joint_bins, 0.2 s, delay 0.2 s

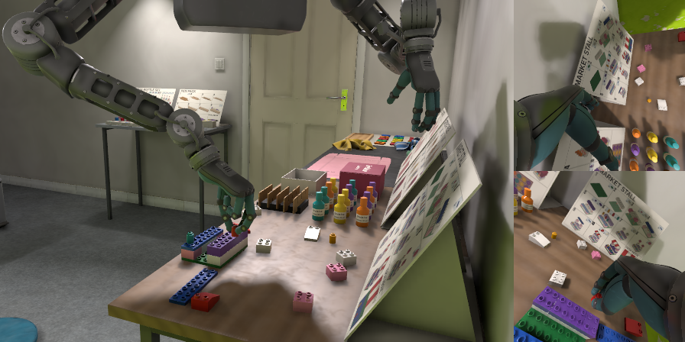R joints 19 51 -75 109 11 -33 34, 336 -119 86, 1 1 -100, 70 71 1, 6, tips 15 35 124, 24 54 125, 6 58 125, -10 42 56. L joints -18 53 3 139 47 -97 36, 302 305 308, -46 0 -89, -89 0 46, 96, tips 15 12 123, 21 -106 124, 4 -106 125, -13 -107 122. Torso joints 562. Base. Camera 1121 -364 390, -91 34 -22, 34 94 2

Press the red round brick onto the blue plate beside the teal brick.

107 140 136 134 107 137 141 0 128 128 128 128 128 128 128 128 128 128 128 128 128 128 128 128 128 128 128 255 128 128 128 128 128 128 128 128 128 128 128 128 128 128 128 128
